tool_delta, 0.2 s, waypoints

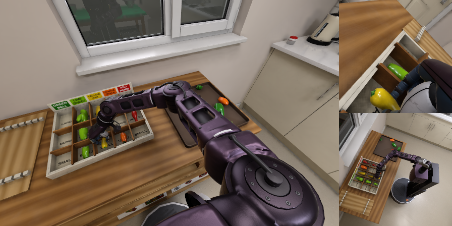R -303 532 291, 0 100 0, -90 0 -44, 8, tips 13 24 104, 13 53 105, 5 38 53, -8 35 48, -18 35 43. Base. Head -34 49. Camera 583, 0 75 66, 100 0 0

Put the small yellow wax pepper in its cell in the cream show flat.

R500501519500500499492t501512496i502488496m500500501r500499501l500500500 B500500500
